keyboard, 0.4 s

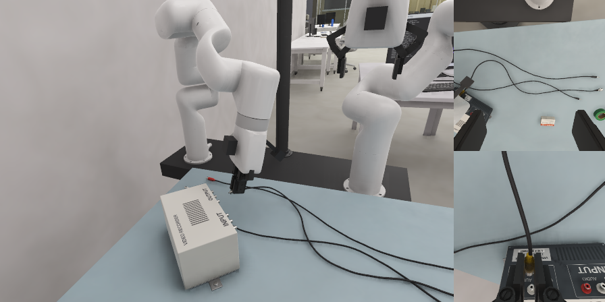R 2 369 563, -25 97 -8, 32 1 -95, 10. L 281 118 563, 0 100 0, 89 0 -46, 89. Camera 1283, -3 44 90, 100 7 0

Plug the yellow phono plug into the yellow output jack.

R> a6 r1 s22 q2 x10
